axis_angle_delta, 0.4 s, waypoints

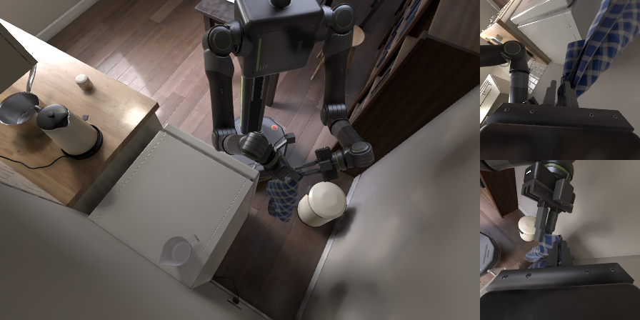R 606 -92 319, 34 63 -70, 90 1 44, 4. L 583 -58 275, -12 -88 -47, 91 10 -41, 15. Camera 836 -354 1103, -38 11 -92, 25 97 1

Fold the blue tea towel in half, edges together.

right position: 0.0 0.0 0.0; rotation: 0.27 0.03 -0.96 0.1; gripper: 0.3
left position: 0.0 0.1 0.0; rotation: -0.74 -0.56 -0.38 0.1; gripper: 0.0
